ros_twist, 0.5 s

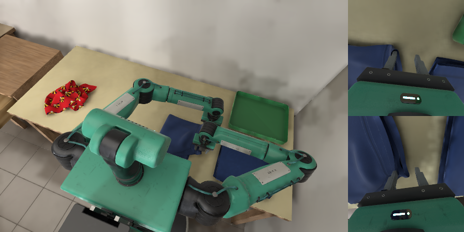R 394 -192 32, -1 0 -100, -1 -100 0, 50. L 546 -197 31, -1 0 -100, -1 -100 0, 50. Base. Camera -64 -157 1006, 53 15 -84, 34 -94 4

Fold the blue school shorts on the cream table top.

right_twist: {linear: {x: 0.005, y: 0.015, z: -0.004}, angular: {x: 0.00, y: 0.00, z: 0.00}}
right_gripper: {position: 0.050}
left_twist: {linear: {x: 0.000, y: -0.050, z: 0.001}, angular: {x: 0.00, y: 0.00, z: 0.00}}
left_gripper: {position: 0.050}
cmd_vel: {linear: {x: 0.000, y: 0.000}, angular: {z: 0.000}}
